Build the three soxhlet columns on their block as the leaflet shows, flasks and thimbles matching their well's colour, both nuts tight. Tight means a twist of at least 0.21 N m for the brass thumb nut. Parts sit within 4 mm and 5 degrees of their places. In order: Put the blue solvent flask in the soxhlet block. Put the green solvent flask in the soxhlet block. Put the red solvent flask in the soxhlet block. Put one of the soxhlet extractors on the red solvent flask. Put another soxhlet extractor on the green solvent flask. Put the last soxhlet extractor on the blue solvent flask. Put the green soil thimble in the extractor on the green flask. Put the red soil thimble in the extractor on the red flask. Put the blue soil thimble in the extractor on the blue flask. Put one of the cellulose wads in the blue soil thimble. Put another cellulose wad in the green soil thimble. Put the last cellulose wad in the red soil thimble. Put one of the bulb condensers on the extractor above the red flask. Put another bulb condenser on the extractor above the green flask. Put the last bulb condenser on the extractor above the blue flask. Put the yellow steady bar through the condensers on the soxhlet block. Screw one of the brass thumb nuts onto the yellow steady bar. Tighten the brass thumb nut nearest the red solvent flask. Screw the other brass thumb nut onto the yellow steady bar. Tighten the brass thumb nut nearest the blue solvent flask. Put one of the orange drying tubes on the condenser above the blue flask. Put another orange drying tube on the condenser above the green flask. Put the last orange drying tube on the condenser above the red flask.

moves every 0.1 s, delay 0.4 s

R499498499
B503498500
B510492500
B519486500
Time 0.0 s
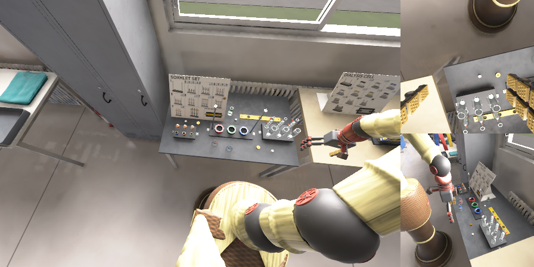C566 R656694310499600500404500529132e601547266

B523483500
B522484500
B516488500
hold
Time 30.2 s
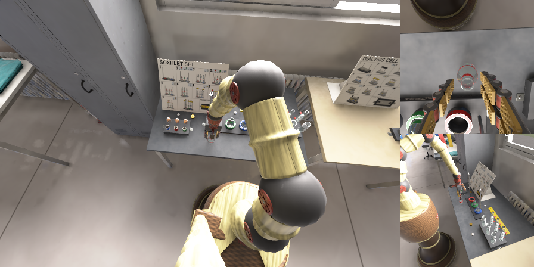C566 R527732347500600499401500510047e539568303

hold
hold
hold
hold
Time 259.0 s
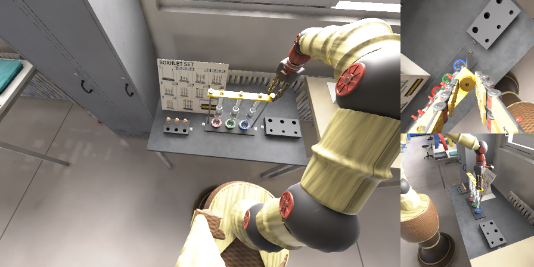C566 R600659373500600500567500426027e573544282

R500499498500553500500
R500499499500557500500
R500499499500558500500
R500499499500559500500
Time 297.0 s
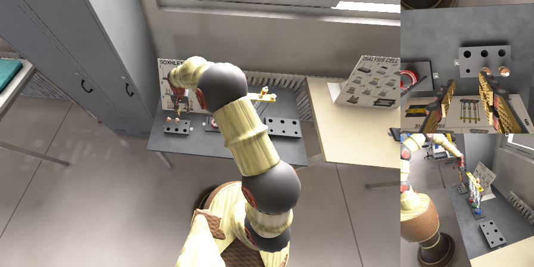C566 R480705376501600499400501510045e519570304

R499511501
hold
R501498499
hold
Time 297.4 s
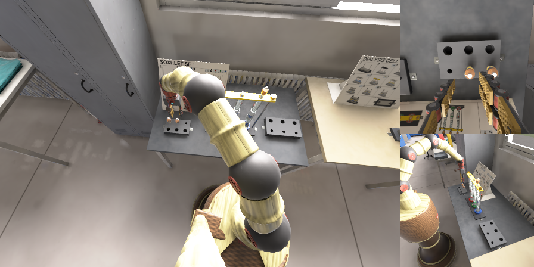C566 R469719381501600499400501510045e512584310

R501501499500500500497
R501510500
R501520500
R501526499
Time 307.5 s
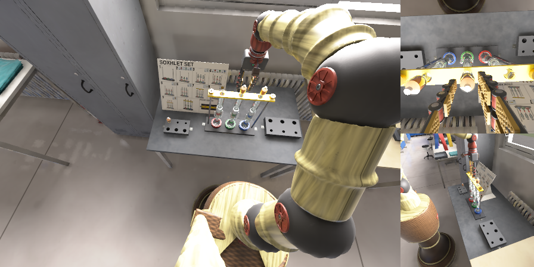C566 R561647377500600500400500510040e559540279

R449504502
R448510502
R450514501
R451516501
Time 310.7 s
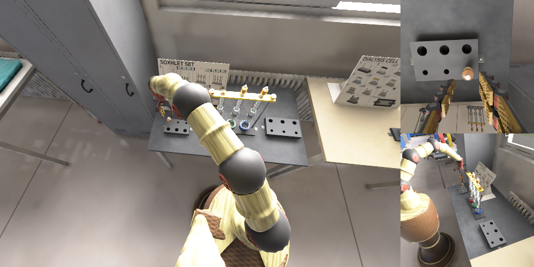C566 R453723383500600499400501510045e503593312

R501522498
R500515498
R501507499
hold
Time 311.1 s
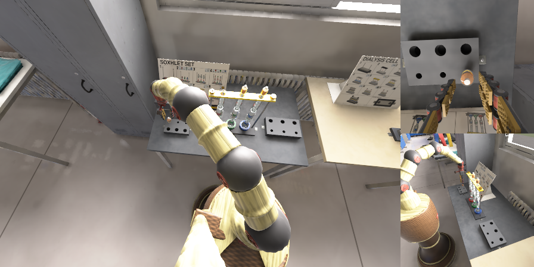C566 R453732383500600499400500510042e503599313

hold
R500497498500500500483
R500498498
hold
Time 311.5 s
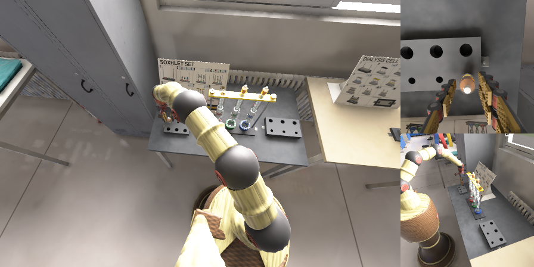C566 R454739383500600499400500510042e501604315

R501498499
hold
hold
hold
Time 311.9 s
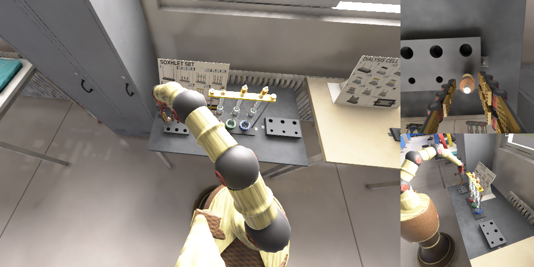C566 R453739383500600499400500510042e501604315

hold
hold
R501498499501500500496
hold
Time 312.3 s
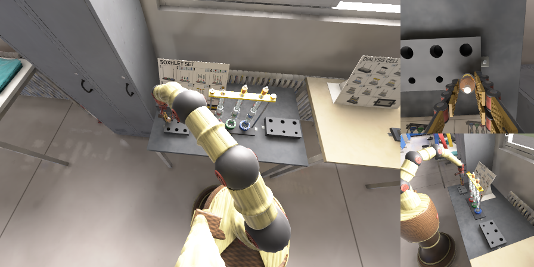C566 R453739383500600499400500510028e501604315

hold
hold
hold
hold
hold
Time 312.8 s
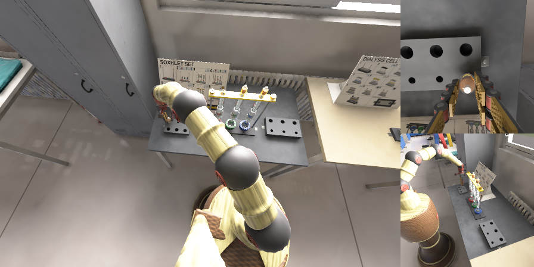C566 R453739383500600500400500510028e501604315

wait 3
R501485498
R503471498
R510456499
R518452497499500500500
R525450498
R530453498
R531454498
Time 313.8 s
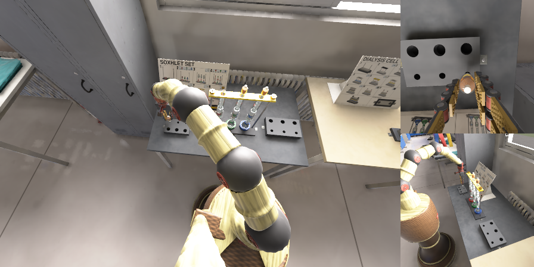C566 R454731383500600501400500510028e503599313

R531454498
R531453497
R531452497
R531452497
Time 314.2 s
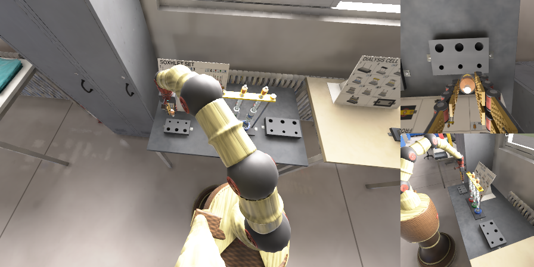C566 R465711383499600500400499510028e510583309

R531453498
R532454498
R532453498
R531453498
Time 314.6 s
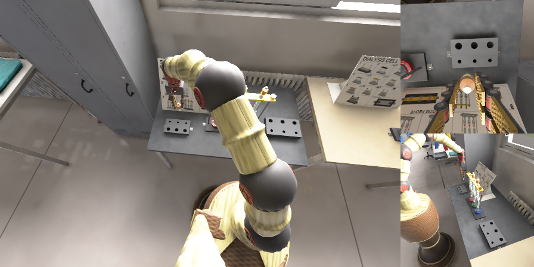C566 R477692382499600500400499510028e520568303

R531453498
R531453497
R532453497
R533454498
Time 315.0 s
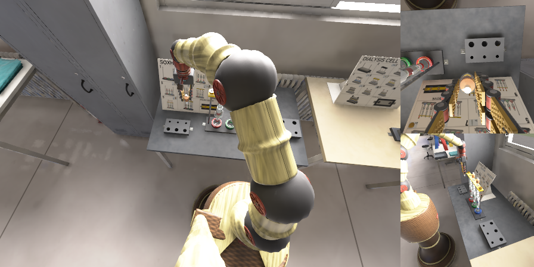C566 R490672382499600500400499510028e529556296

R534456498
R540463497
R546471497
R550479497
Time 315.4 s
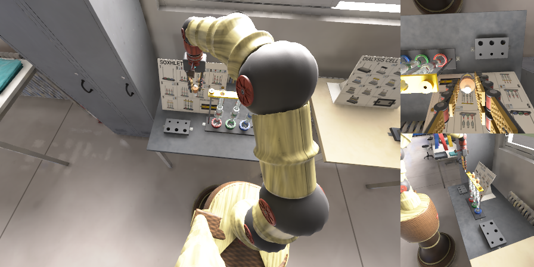C566 R503653381499600500400499510028e537548288

R549485497
R541497497
R531508497
R517516498
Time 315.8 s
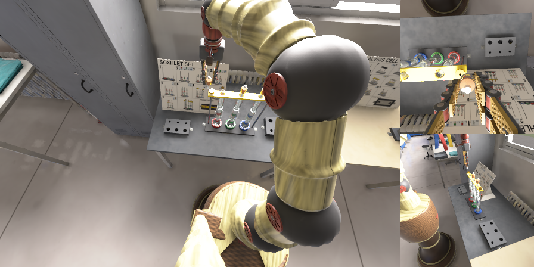C566 R521639381499600500400499510028e545542282

R507517499
R502510499
R501502498
hold
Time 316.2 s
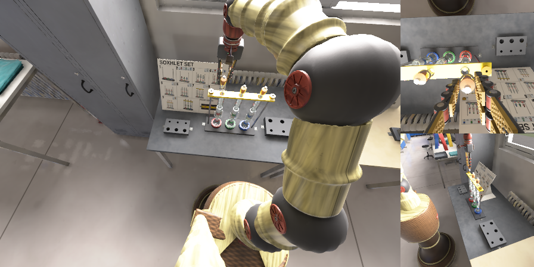C566 R536640380499600500400499510028e551540280

hold
hold
R501499499
R500501499
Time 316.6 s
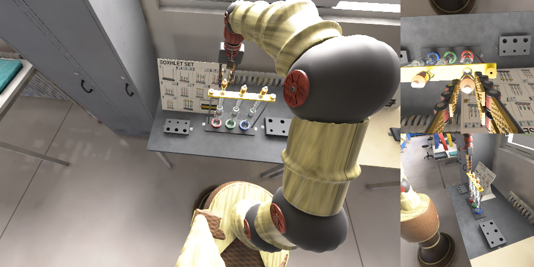C566 R537644380500600500400500510028e551541281

R500502498
R501503498
R501503498
R501504498
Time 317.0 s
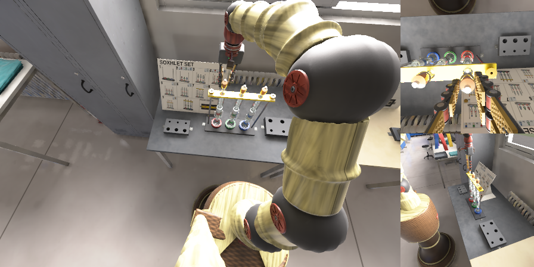C566 R537644380500600500400500510028e551541281

R501504498
R501503498
R501503499
R500503499
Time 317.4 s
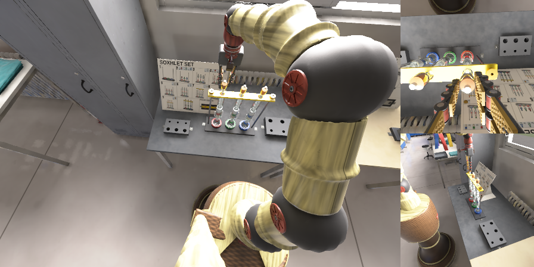C566 R537646380500600500400500510028e551541281

R500503498
R501503498
R501503498
R501503498
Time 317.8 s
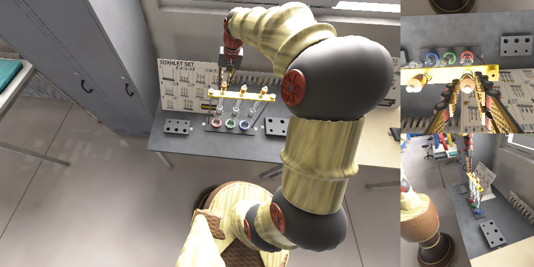C566 R537649380500600500400500510028e551542282

R501502499
R501498498
hold
hold
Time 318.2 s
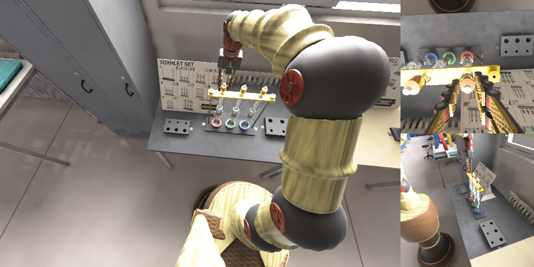C566 R537651380500600500400500510028e551542283

hold
hold
hold
R501498499500500500515
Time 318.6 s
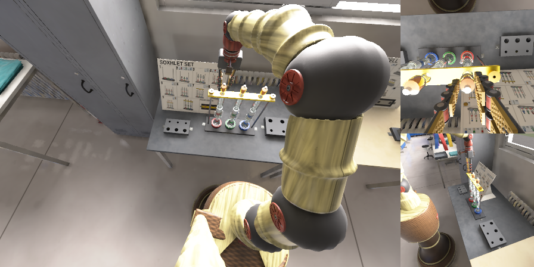C566 R537651380500600500400500510028e551542283

R501498499500500500512
hold
hold
hold
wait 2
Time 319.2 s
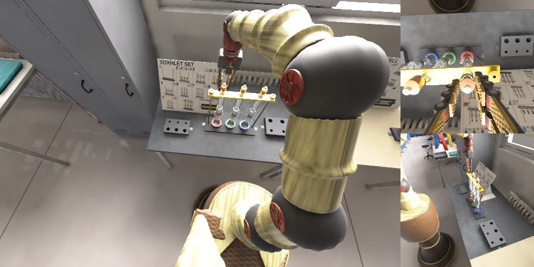C566 R537651380500600500400500510030e551542283

hold
R500486498
R500472498500500500540
R501461498
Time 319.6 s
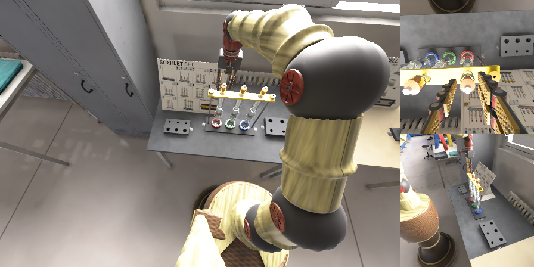C566 R537651380500600500400500510040e551542283

R501460495
R500466488
R498477477
R497487462
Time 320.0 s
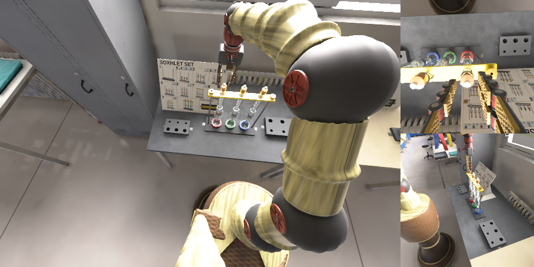C566 R537643380500600500400500510040e551541281

R496490453
R496491452
R497492457
R498495468
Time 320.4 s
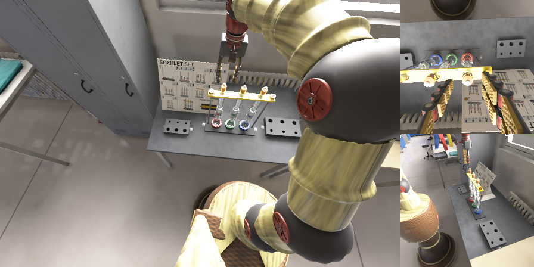C566 R536631373500600500400500510058e552537273

R499497478
R500498489
R500499495
hold
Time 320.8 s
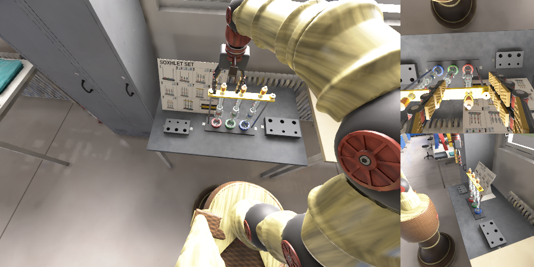C566 R534628355500600501400500510080e554531257

hold
hold
hold
hold
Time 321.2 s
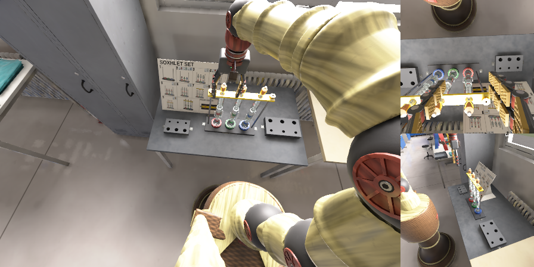C566 R534628351500600500400500510080e554530252

hold
hold
hold
hold
hold
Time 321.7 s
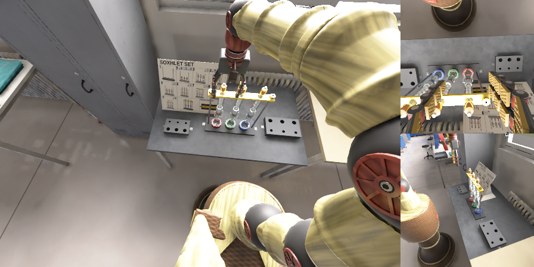C566 R534628351500600499400500510080e554530252

hold
hold
hold
hold
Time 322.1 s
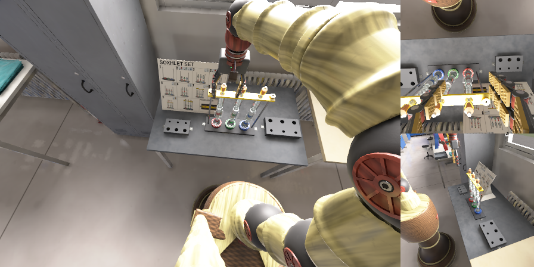C566 R534628351500600499400500510080e554530252

hold
hold
hold
hold
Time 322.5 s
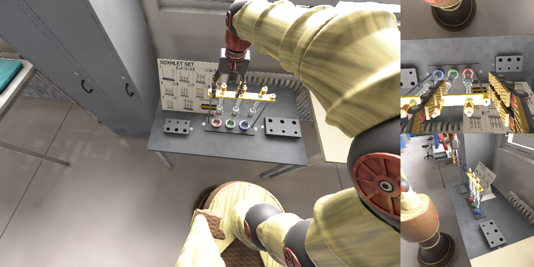C566 R534628351500600499400500510080e554530252

done
